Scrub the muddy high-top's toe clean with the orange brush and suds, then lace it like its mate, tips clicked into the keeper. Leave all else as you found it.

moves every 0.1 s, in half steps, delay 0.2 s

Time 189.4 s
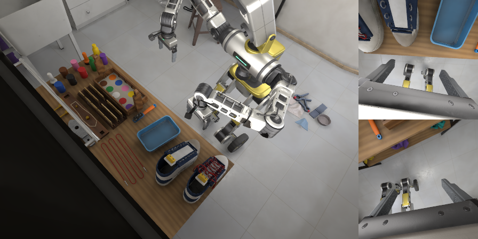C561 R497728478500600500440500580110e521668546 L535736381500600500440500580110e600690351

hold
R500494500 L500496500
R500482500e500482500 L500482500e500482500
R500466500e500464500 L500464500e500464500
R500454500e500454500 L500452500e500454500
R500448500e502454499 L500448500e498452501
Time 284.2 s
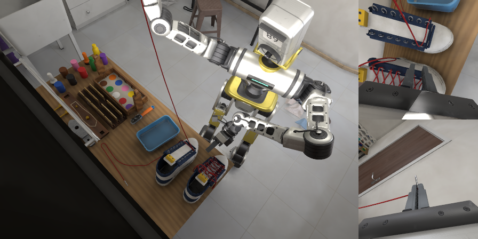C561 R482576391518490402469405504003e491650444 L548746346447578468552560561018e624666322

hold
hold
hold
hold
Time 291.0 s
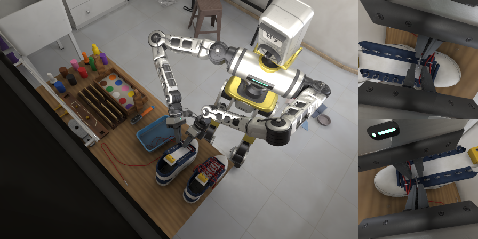C561 R515753358515562423447439441003e487694465 L521752353455580459553560560015e599678338

hold
hold
hold
R499502498500500500510
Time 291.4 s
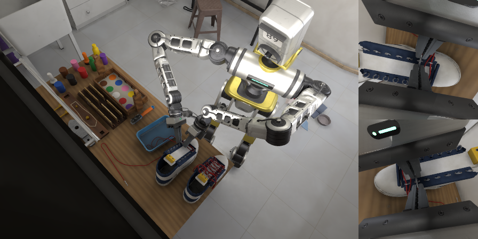C561 R515753358515562423447439441003e487694465 L521752353455580459553560559003e599678338

hold
hold
hold
R501494504 L506500494
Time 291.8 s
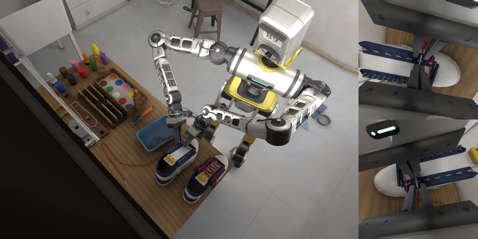C561 R515753358515562423447439441013e487694465 L521752353455580459553560559003e599678338

R503484514 L516500484
R511474515500502500500 L524498477
R521472508501502502500 L527498479
R527478498503502503500 L522498484
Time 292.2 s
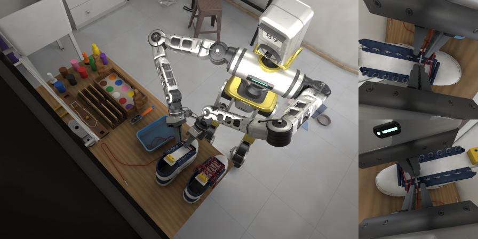C561 R515751360515563423447439441013e487692467 L524752351455580459553560559003e602677335

R526488489503504503500 L514498491
R523496486503504503500 L508492499
R518500485503502503500 L508486506503502501500
R512502485 L509482510503504503500
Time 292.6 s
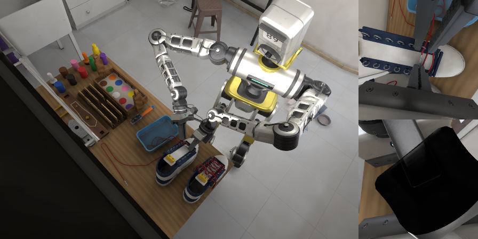C561 R520747359512564424447439441013e487693466 L527752348455580459553560560003e604676333

R508504487e495504478 L508482510504504505500
R504506492500502500500 L505486509503504503500
hold
L501498502
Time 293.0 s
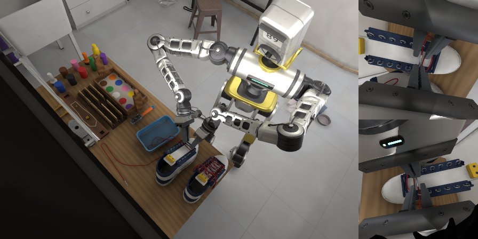C561 R523748356510565425447439440013e485696460 L529748350453579462553560559003e607674331

hold
hold
R500500500500500500487
hold
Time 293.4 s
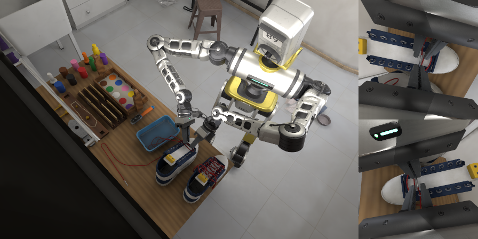C561 R523748356510565425447439441013e485696460 L530747351452579463553560559003e608673331

hold
hold
L500500500500500500525
hold
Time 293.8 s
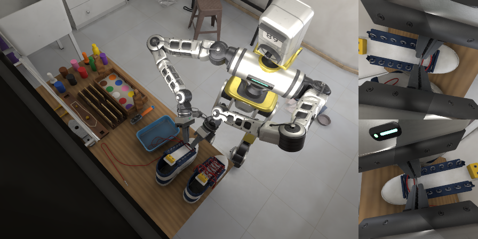C561 R523748356510565425447439441003e485696460 L530747351452579463553560559003e608673331

hold
hold
L508496493501502502500
L523490480504506507500
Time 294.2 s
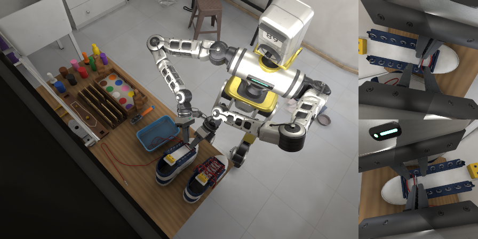C561 R523748356510565425447439441003e485696460 L530747351452579463553560559028e608673331

R498498494504504505500 L527488468510510511500
R494498487510510511500 L515492463516516518500
R490496482516516516500 L503498463520522521500
R490496482516518518500 L499500465520524523500e576520462
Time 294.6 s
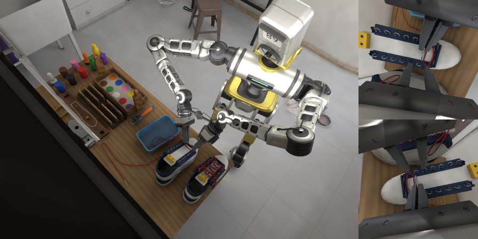C561 R523748356508566425447439441003e485696459 L533746347447578468553561559028e615673325

R490494482516518518500 L499500473516518518500
R490494482516518518500 L500498487
R491496486513514513500
L500500500
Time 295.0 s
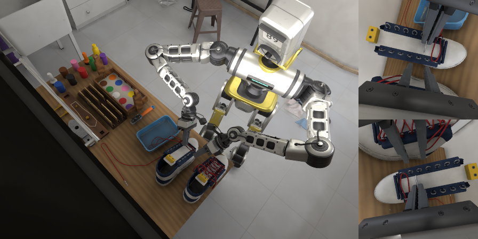C561 R521747351488575435447440440003e484701443 L534745339431572488553560560028e631677317

R500500500501502502500
hold
hold
R501504496 L491508497500500500487
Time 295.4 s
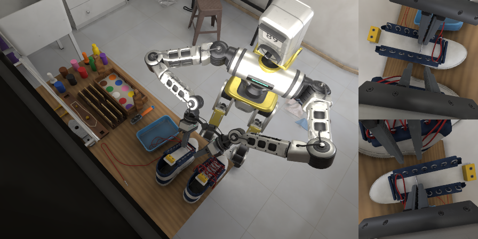C561 R520746350482577438447440440003e484701439 L534745339431572488553560560028e631676317

R503506491 L484516495501502502500
R510506484 L484518497
R515506480 L487514498500500500500
R516506480 L489512499
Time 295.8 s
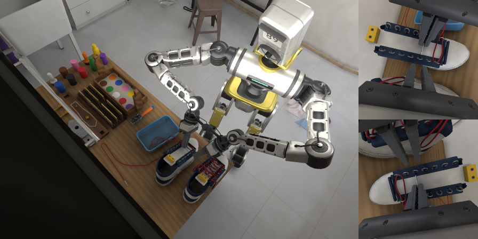C561 R520747349482577438447440440003e484702438 L532747339431571489553561559015e630678317

R516506480 L489510497
R510504486 L493506498
hold
hold
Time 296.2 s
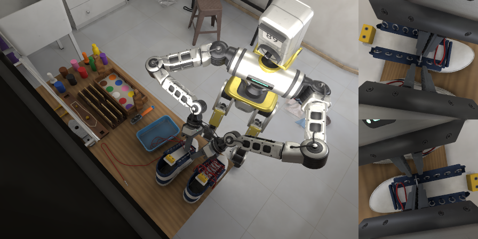C561 R524748345482577439447440440003e485705432 L529750338431571489553560559015e627680318

L500500500500500500485
hold
hold
hold
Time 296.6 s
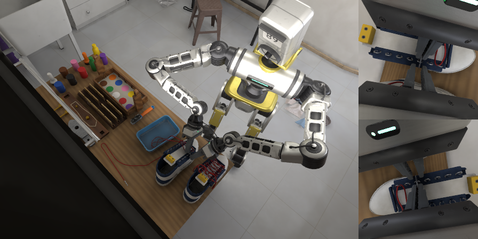C561 R524749344482577438447440440003e485705431 L529750338431571489553561559003e627680318

hold
hold
hold
hold
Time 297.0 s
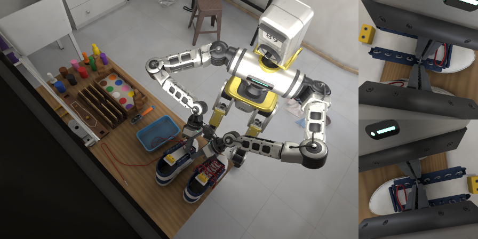C561 R524749344482577438447440440003e485705431 L529750338431571489553560559003e627680318

R500500500500500500510
hold
hold
hold
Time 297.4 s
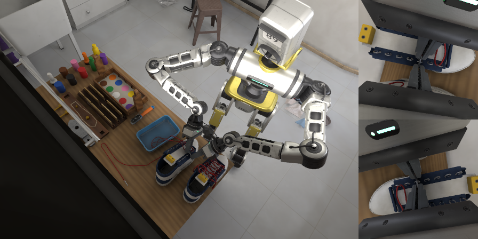C561 R524749344482577438447440440011e485705431 L529750338431571489553561559003e627680318

R501498502 L502500499
R505488509 L509502489497496497500
R509478514497498499500 L518502479493490492500
R509480510494494494500 L522496478484482484500
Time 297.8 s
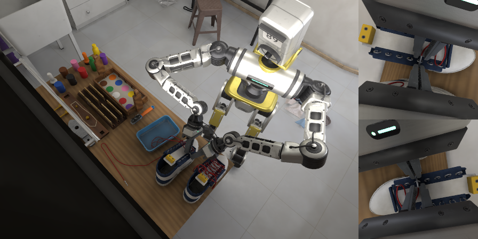C561 R524749344482577438447440440013e485705431 L529750338431571489553561559003e627680318

R509490501489488487500 L522490482480478477500
R515494493487484485500 L519490487482480478500
R522494484486484484500 L519492487487486485500
R527496480486484484500 L518490496493492492500
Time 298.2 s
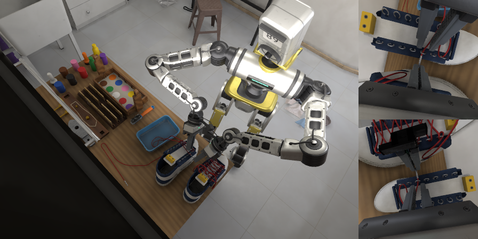C561 R526745346489575434447440441013e484703436 L533749334441576474553561559003e624676320

R523500482487484485500 L513484508e499478504
R515502487491490492500 L508480518
R507504489 L508484518
L504490511
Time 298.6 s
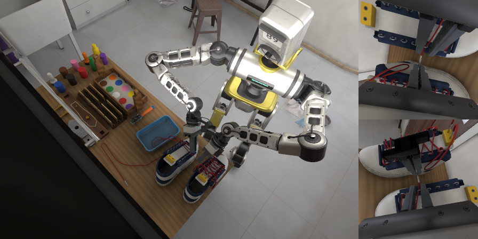C561 R531744342505568427447440440013e484704440 L537746333449579465553561560003e622671322

hold
hold
R500500500
R500500500500500500487
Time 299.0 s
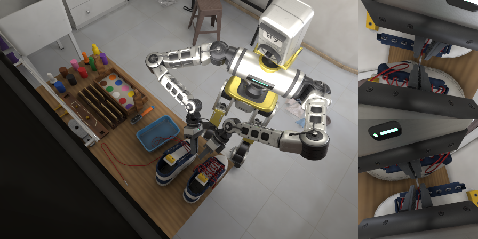C561 R532745341507567426447439440013e484704439 L538744336449579465553560560003e622669322

hold
L500500500
hold
L500500500500500500515
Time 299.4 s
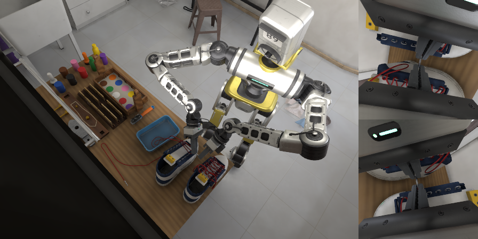C561 R532745341507567426447439441003e484704439 L538744336449579466553560559003e622669322

hold
hold
hold
R499496503 L501498502
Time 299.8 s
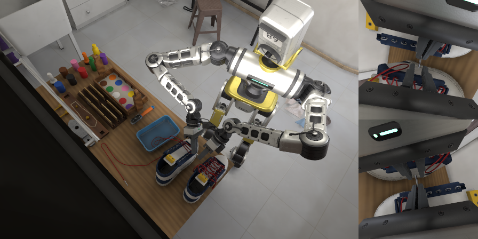C561 R532745341507567426447439440003e484704439 L538744336449579466553560559018e622669322

R493470517497500499500 L508488506
R482438529 L516478510
R454416526493498498500 L518472511
R428408511489498497500 L516474511
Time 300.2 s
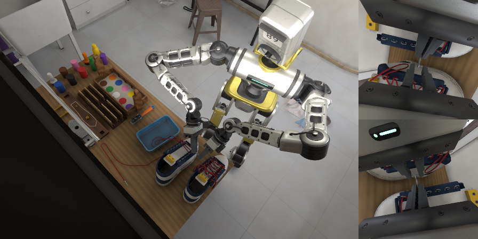C561 R531742343507566425447439441003e484703441 L539743336449579466553560560018e623668322

R413404506487500498500 L509486508
R416400507485500499500
R437392519480498496500 L500500500
R458384533473496496500
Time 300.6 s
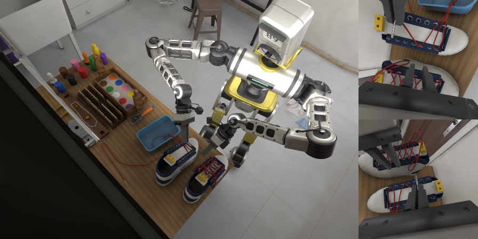C561 R518723346508561421447436445003e484692456 L542738339449579466553561559018e625665322

R468378542470496497500
R471378545470496497500
R470378544472496497500
R471378541472494499500e522498541
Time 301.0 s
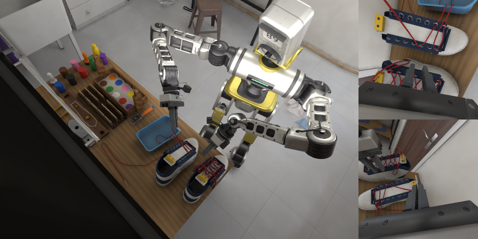C561 R507698353511545411446428456003e489685471 L542738339449579466553560559018e625665322

R471378539472494499500
R469378540473494501500
R466378539475494502500
R466378537478496505500
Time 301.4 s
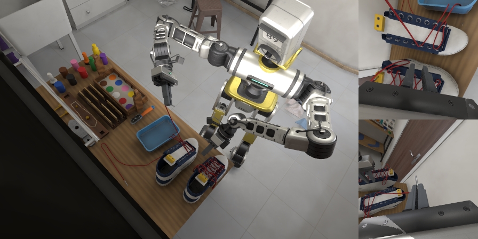C561 R500671362515525404447421471003e494684481 L542738339449579466553560559018e625665322

R465380535482498508500
R463380533483498512500
R460380532485500513500
R460382532485500513500
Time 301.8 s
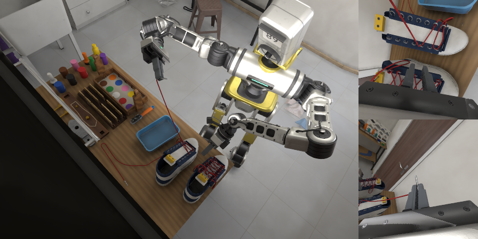C561 R492645370517510402451415483003e493684480 L542738339449579466553560559018e625665322

R466390530485500511500e475476437
R469402527487502511500e480470441
R473418521490502508500e488466451
R480436515492500507500
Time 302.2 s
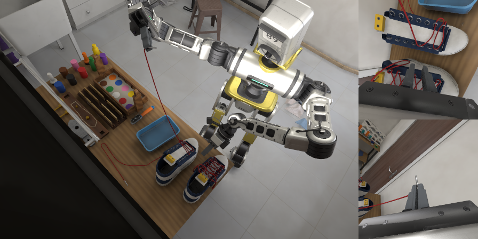C561 R484619377518501402459409492003e487680467 L542738339449579466553560559018e625665322

R488464508
hold
hold
hold
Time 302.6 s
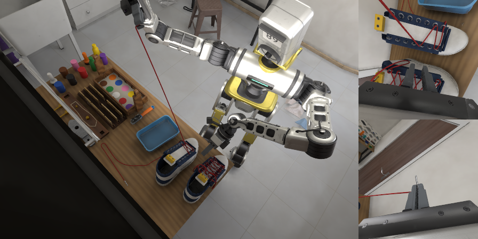C561 R480605381517496402464407497003e485674458 L542738339449579466553560559018e625665322

hold
hold
hold
hold
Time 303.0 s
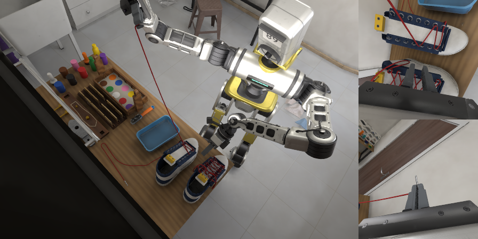C561 R480605381517496402464407497003e485674458 L542738339449579466553560559018e625665322

hold
hold
hold
hold
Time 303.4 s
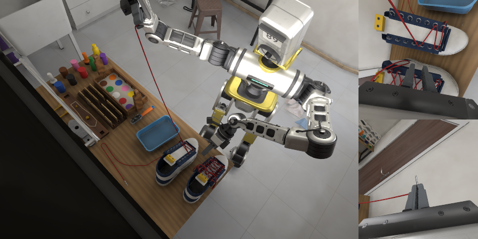C561 R480605381517496402464407497003e485674458 L542738339449579466553560559018e625665322

hold
hold
hold
hold
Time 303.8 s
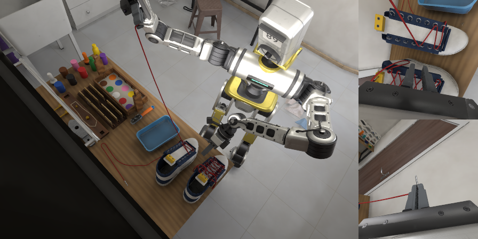C561 R480605381517496402464407497003e485674458 L542738339449579466553560560018e625665322

hold
hold
hold
hold
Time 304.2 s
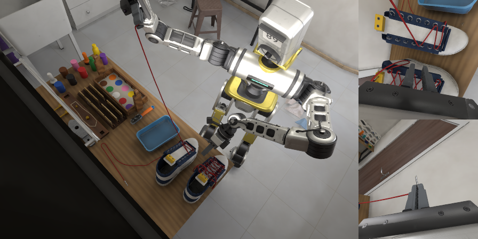C561 R480605381517496402464407497003e485674458 L542738339449579466553560560018e625665322

hold
hold
hold
hold
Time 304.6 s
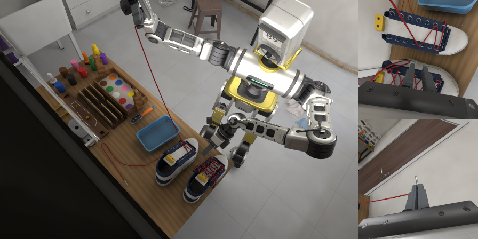C561 R480605381517496402464407497003e485674458 L542738339449579466553560559018e625665322

hold
hold
hold
hold
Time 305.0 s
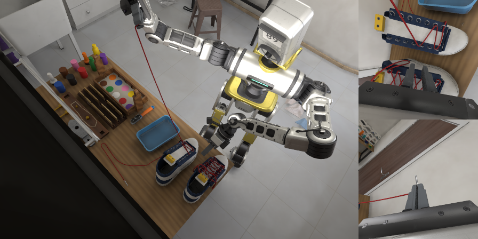C561 R480605381517496402464407497003e485674458 L542738339449579466553560559018e625665322

hold
hold
R504548499504500494500
R507596496511500490500
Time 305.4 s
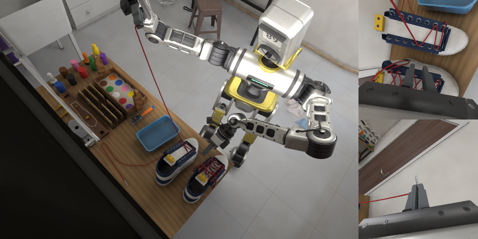C561 R480605381517496402464407497003e485674458 L542738339449579466553560559018e625665322

R507616496515500487500
R510616491515500489500
R515618476517500488500
R522620463518502490500
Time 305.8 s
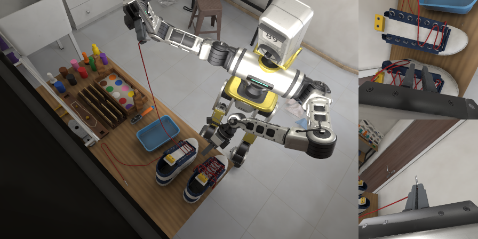C561 R481625380517503401457410490003e490683474 L542738339449579466553560559018e625665322

R528624451518502492500
R530624446520502491500
R530624446520502491500
R525624448520504491500
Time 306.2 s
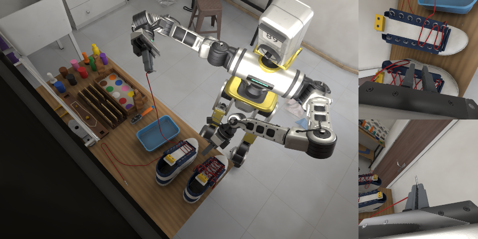C561 R485648373516513402451415481003e495684482 L542738339449579466553560559018e625665322

R503626453524504496500
R479628456528504501500
R467630458530504503500
R466632461531504504500
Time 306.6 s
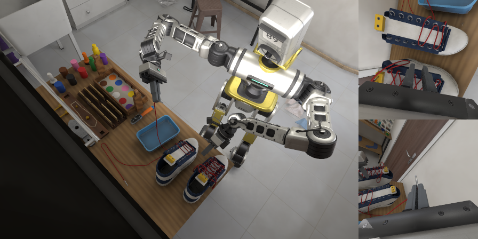C561 R489679360515530406446422467003e493684479 L542738339449579466553560560018e625665322

R466632461531504504500
R466630461531504504500 L494500502
R466630461530506503500e474520435 L468498517497498499500
R473624469528504503500e480518439 L437496533496496495500
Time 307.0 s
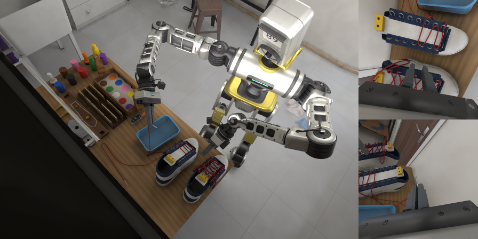C561 R483704352512548413447429453003e488686471 L542738339449579466553560559018e625665322

R506600500520502502500 L420494543496494495500
R545576535508498499500 L421496541494494496510e420508556
R575554560501496496500 L430504530495496497500e433512552
R587546566496494495500 L442516517497498497500e450520540
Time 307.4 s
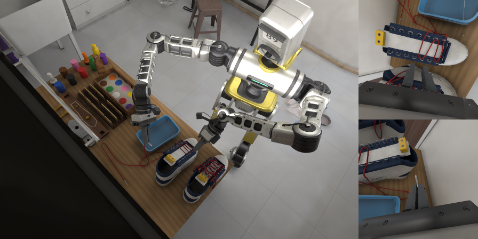C561 R480732348509565425447439441003e485690462 L528738345453579462553560560018e608666332

R583542553496496495500 L468516504
R571536529496496495500 L489504499
R550530492
R528522463
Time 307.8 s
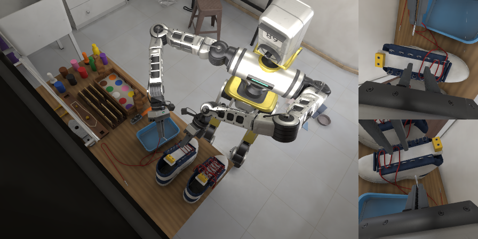C561 R496741360513563424447439441003e489688471 L518740349455580460553560559028e601669338

R511514469
R503504489 L500500500
hold
hold
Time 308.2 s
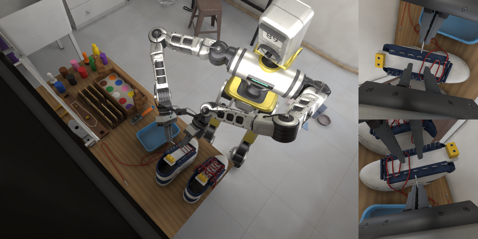C561 R503746356515563423447440440003e487691466 L518740348455580460553560559028e601669338

hold
hold
hold
R503500495 L494510496500500500487
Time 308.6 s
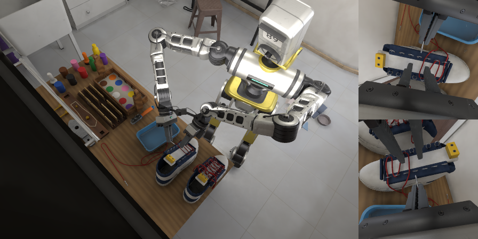C561 R503746356515563423447440441003e487691466 L518740348455579460553561559028e601669338

R507500489501502502500 L489518491
R512498485 L489520491501502502500
R518498485 L491514492
R522498484 L494512494500500500500
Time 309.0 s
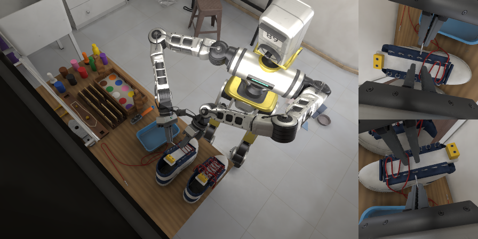C561 R504746354514563423447439441003e486692465 L517742348455579460553560559015e601671338

R520498485 L494512494
R511498490 L496508495
R505500496
hold
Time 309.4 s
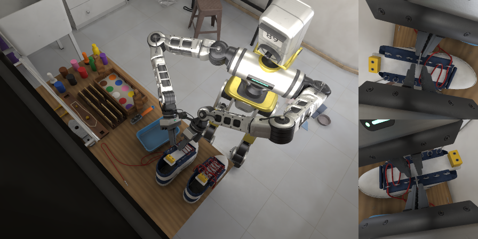C561 R508745351513563423447439441003e485693462 L515745346454579460553561559015e600674338

L500500500500500500485
hold
L501500502
hold
